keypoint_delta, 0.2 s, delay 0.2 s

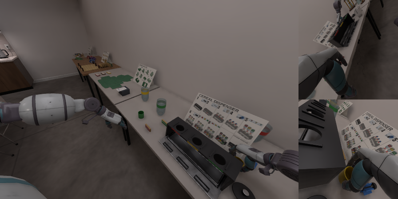R 509 624 278, 0 100 0, -4 0 100, 48, tips 22 22 153, 30 90 155, 6 91 155. L -229 574 490, 1 97 22, -100 -1 9, 59, tips 21 -3 153, 21 -112 154, 9 -54 93. Base. Camera 683, 0 56 83, 100 0 0

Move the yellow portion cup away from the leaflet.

R550445492491501513508501483t501515498i500490498m500494499 L500500500504499499495499500t500500500i500500500m500500500 B500500500
